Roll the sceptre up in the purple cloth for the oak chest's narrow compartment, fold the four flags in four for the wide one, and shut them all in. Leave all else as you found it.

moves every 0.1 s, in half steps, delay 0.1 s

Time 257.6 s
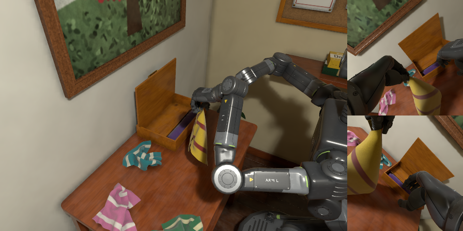C538 R549683492491600500406491532038t515520624i521573625m504573625r488574622l473575609e634646538 L529658461488597519579521443000t515455625i520443627m503453626r488453622l472451609e545667378

R525510512475514509500
R527510512473516510500
R527510512471516510500
R527512512471514510500
R527512512471514510500
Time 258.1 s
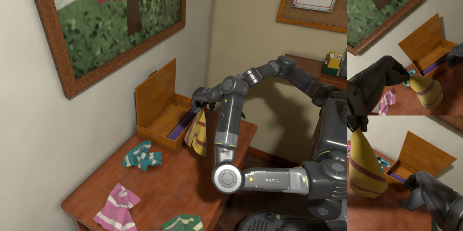C538 R555686495481596479412493546038t515520624i521573625m504573625r488574622l473575609e644654545 L529658461488597519579521443000t515455625i520443627m503453626r488453622l472451609e545667378

R527512512471514510500
R527512510471516510500
R526514508473516510500
R524514507473514510500
R522516507475514514500
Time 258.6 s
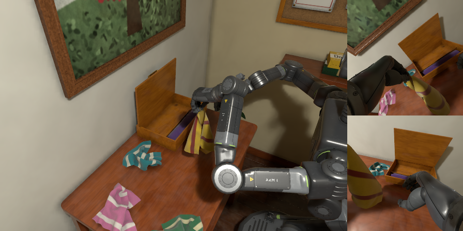C538 R561689497468585459419498559038t515520624i521573625m504573625r488574622l473575609e657662550 L530658461488597519579521443000t515455625i520443627m503453626r488453622l472451609e545667378

R522516505477516519500e550524507
R520516501479516519500
R520518499479516521500
R518518499481516521500
R518518499481516521500
